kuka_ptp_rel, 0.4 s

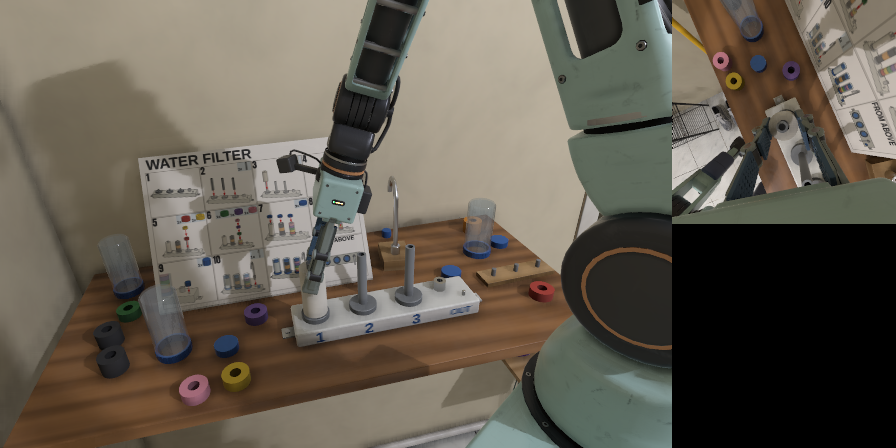R joints 2 20 -10 126 39 31 -95, 459 -6 980, 20 24 -95, 77 -64 0, 40. Torso joints 414. Base. Camera 0 336 1367, 67 -58 -47, -68 -74 -5

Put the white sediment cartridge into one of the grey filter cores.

PTP_REL {A1 0.14, A2 -0.14, A3 0.01, A4 0.14, A5 0.06, A6 0.01, A7 -0.15}
GRIP(61.7)
